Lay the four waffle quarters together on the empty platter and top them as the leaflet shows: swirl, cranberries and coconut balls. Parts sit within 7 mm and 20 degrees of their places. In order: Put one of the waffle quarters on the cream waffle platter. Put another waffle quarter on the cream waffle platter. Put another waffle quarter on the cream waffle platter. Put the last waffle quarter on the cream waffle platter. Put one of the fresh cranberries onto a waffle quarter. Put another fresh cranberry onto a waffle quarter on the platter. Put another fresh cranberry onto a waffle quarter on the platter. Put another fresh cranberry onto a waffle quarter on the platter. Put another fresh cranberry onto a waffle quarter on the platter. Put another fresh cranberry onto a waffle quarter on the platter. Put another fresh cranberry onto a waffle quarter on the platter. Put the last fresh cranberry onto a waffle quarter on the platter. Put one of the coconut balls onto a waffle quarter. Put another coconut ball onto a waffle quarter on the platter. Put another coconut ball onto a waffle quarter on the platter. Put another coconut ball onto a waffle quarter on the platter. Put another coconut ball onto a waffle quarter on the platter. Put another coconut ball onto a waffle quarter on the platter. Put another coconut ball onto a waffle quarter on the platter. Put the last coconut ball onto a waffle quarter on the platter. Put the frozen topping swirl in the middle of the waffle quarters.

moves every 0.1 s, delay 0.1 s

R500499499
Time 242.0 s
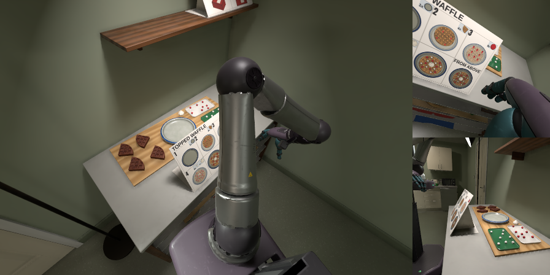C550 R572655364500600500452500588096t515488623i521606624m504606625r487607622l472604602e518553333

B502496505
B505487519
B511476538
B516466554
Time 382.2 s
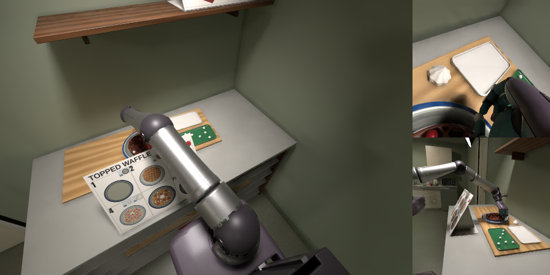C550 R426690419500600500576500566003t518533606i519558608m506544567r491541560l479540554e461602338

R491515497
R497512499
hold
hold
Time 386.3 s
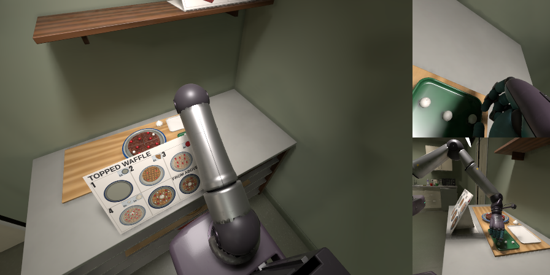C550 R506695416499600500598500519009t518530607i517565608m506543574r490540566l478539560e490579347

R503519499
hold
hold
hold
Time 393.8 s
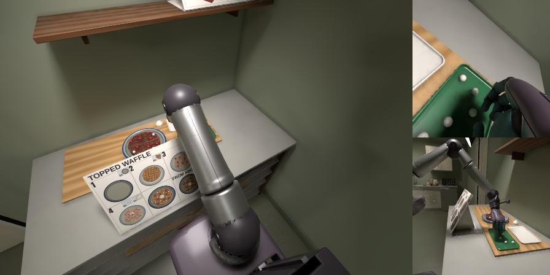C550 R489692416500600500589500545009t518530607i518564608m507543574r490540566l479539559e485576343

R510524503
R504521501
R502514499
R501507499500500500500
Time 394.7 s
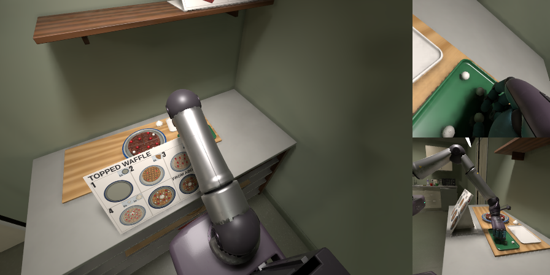C550 R492700417500600500590500544008t518531607i518563608m507543574r490540566l479539559e484582346

Ri501495500
Ri501495500
Rt500499499i500498499
Rt501500498i500497498m500500497r500500497l500501498
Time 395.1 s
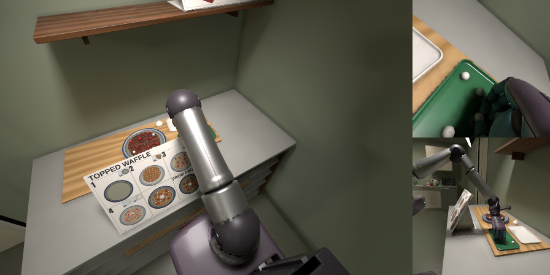C550 R492700417500600500590500544003t517533607i518559609m507543574r490540566l479539559e484582346

R500499499t501501498i500498498l501500497
R500495499t501504499i501497499m500500497
R500489499m500500497r500500497l501501498
R497480499500499500500t500503499m500500497l500501498
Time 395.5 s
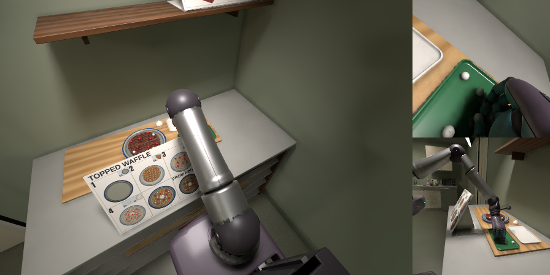C550 R491699417500600500590500544003t518533607i519558608m507543570r491540562l479539556e484581346

R491473499500497500500m500500497r500500497
R480472499500494500500r499501498l500501498
R469475498500490500500
R457483497500485500500
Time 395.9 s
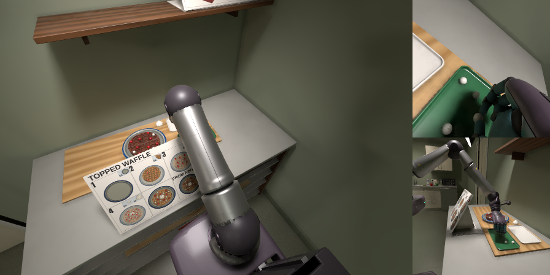C550 R486691417500600500587500549003t518533607i519558608m507543567r490541560l479541554e484575342

R448489497500480500500e488496490
R441494497500477500500m500501499r500501499e486500491
R437497497500476500500e485503492
R436498496500476500500e483506493
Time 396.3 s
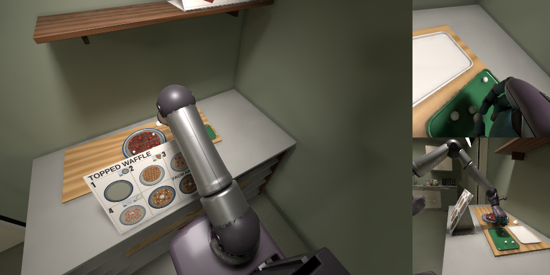C550 R467688416500600500573500568003t518533607i519558608m507544567r490542559l479541554e479574339

R436499496500476500500e483507494
R436499496500476501500e484509495
R436500496500476501500e484510496
R437500496500476500500e485512496
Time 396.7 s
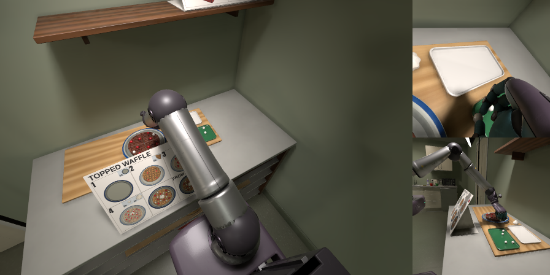C550 R446688415500600499551500586003t518533607i519558608m507544566r490542559l479541554e474577337

R436499496501475500500e486514498
R437499496501475500500
R436499496500475501500
R437499497500476501500
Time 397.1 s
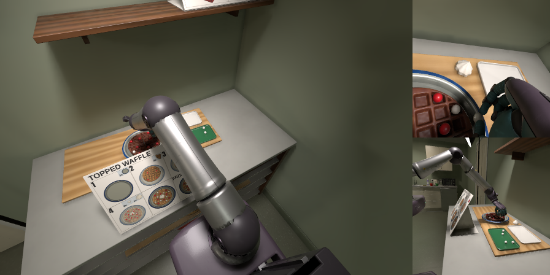C550 R425687414501600500525500597003t518533607i519558608m507544566r490542559l479541554e469581336

R437500497500476501500
R440502497501479501500
R445505497500482501500
R458510497500488501500
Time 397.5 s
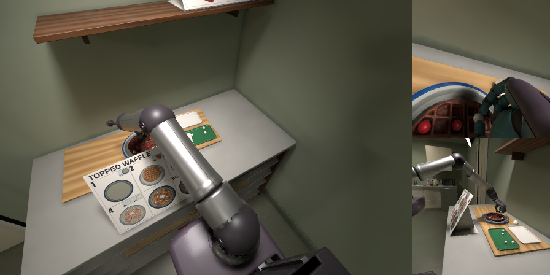C550 R404688414500600500500500600003t518533607i519558608m507544566r490542559l479541554e465590337

R471514498500493501500
R485515498
R494514499
R499509499
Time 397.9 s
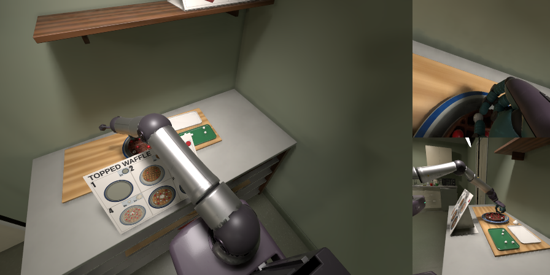C550 R396693413500600499494501600003t518533607i519558608m507544566r490542559l479541554e462598337

hold
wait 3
R502499500
hold
R503499501
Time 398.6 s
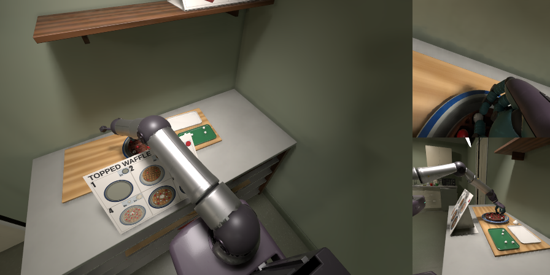C550 R396695413500600500494500600003t518533607i519558608m507544566r490542559l479541554e461598337

hold
hold
hold
hold
Rt501502499i500498499
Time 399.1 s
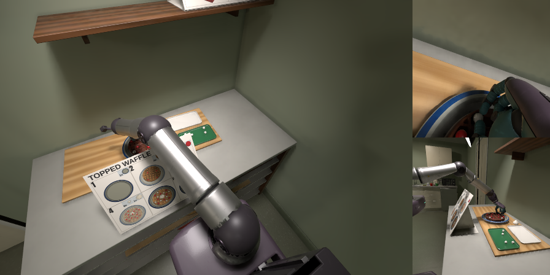C550 R396695413500600500494500600003t518533607i519558608m507544566r490542559l479541554e462598338

Rt501500500i500499500
Rt500498500i500502500
Rt500495501i500505500
Ri499506500m500500501r500500501l500500501
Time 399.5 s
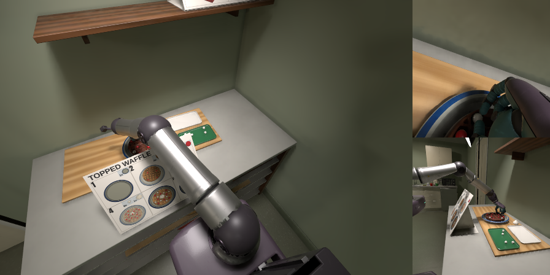C550 R396695413500600500494500600006t518531607i519560608m507544566r490542559l479541554e462598338

Rt499498500m500499504r500498503
Rm500499505r500499505l500500503
Rm500500505r500499505l500500502
R502496499m500500504r500500504l501498503
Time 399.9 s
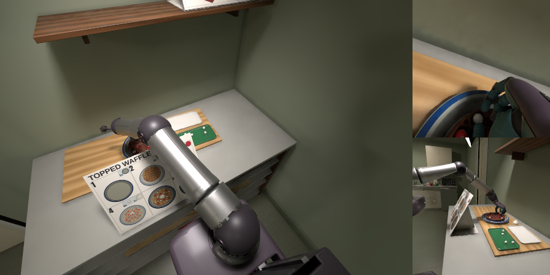C550 R396695413500600500494500600010t517529607i518564608m507543571r490540563l478541556e462598338

R502491499l501498503
R506485500
R513482501500501500500r500500501
R527482503500504500500l500500501e514476503
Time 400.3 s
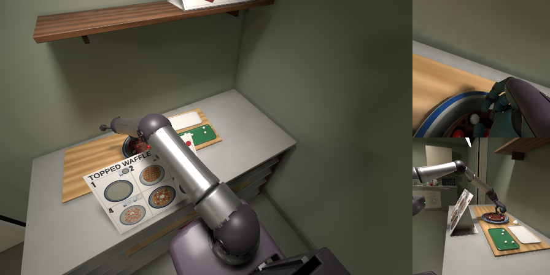C550 R398691413500600500494500600010t517529607i518564608m507543574r490540566l479539559e463595337

R542486505500508500500e517473504
R554490506500513500500e519472503
R561495507500515500500
R564497507500517500500
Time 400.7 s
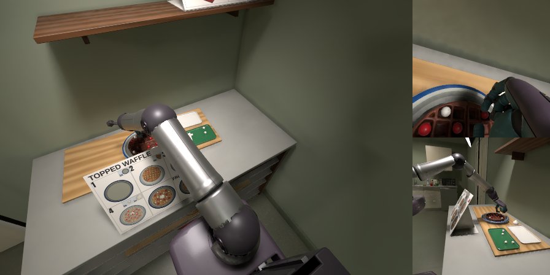C550 R413688415500600500506500600010t517529607i518564608m507543574r490540566l479539559e468585338

R566499507500517500500
R567499507500518499500
R567499507500518500500
R567499508500518500500
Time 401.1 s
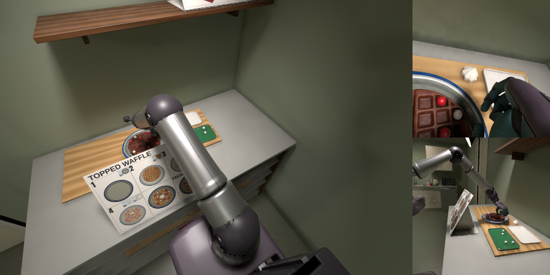C550 R434687418500600500526500597010t517529607i518564608m507543574r490540566l479539559e473578338

R567499508500518500500e519489506
R565501507499517499500
R562503507499516499500
R555507506500514500500
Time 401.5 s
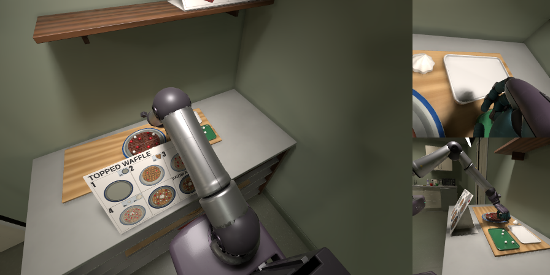C550 R455688420500600500545500590010t517529607i518564608m507543574r490540566l479539559e479575339

R546512505500512500500
R535517503500509500500
R523522502500506500500
R513523501
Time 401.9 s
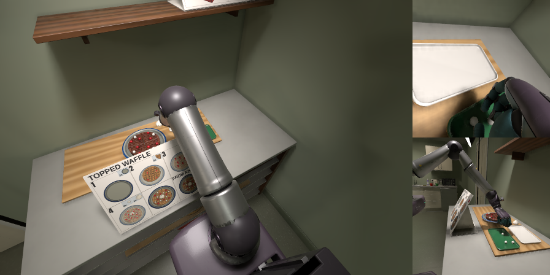C550 R468693422500600500555500584010t517529607i518564608m507543574r490540566l479539559e481577341

R506523500
R503517500
R501511499
hold
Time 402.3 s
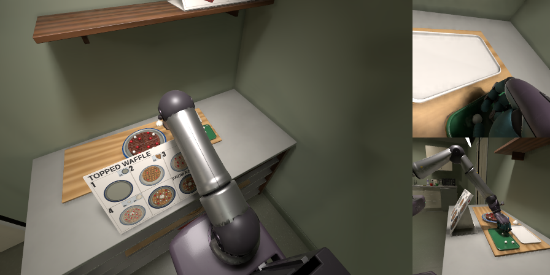C550 R470699422500600500556500583010t517529607i518564608m507543574r490540566l479539559e479581343

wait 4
R500499499
hold
hold
Rt500505500i500494500
hold
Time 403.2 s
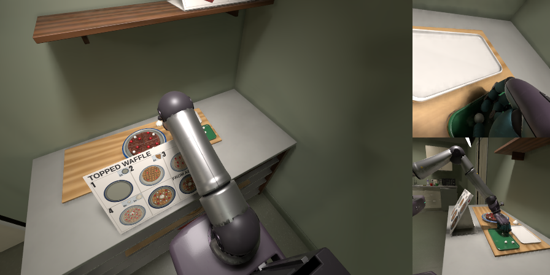C550 R469700422500600500556500583008t517530607i518563608m507543574r490540566l479539559e479581343

Ri501494500
Ri501494500
Rt501499499i501498499
Rt501501498i501497497m500500497r500500497l500501498
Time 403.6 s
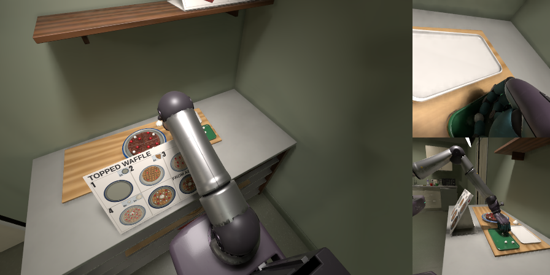C550 R469700422500600500556500583003t517532607i519558609m507543574r490540566l479539559e479581343

R501498499l501500497
R501493499t500504498i500497499m500500497r500500497
R499485498500501500500m500500497r500500497l501500498
R496476497i500496499m500500497r500500497l500500498e506486496
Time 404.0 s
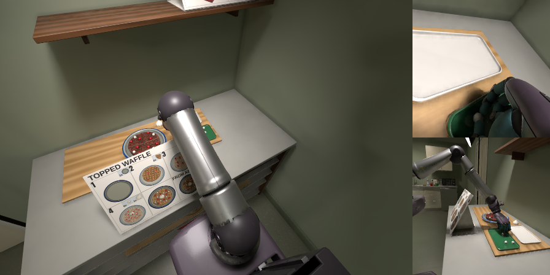C550 R469698422500600500556500583003t518533606i518558608m507543570r490540563l479539556e479580342

R488473494500503500500m500500497e504485494
R480473491500504500500r500501498l500501498
R469479487500506500500
R459485483500507500500
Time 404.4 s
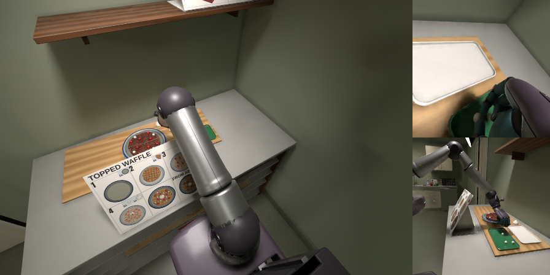C550 R464690419500600500559500581002t518533606i518558609m507543567r490541560l479540554e479575340

R450491479500508500500
R444495476500509500500t500502499i501495498m500501499r500501499
R440498475500509500500
R439500474500510500500e471524491
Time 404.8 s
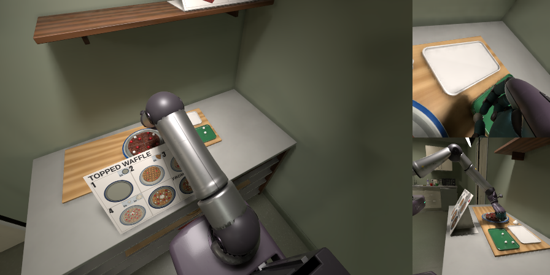C550 R446688413500600500567500574003t518533606i518558609m507544566r490542559l479540554e471579336

R441502475499509500500
R447504477499509500500
R457508481500507500500
R470512486
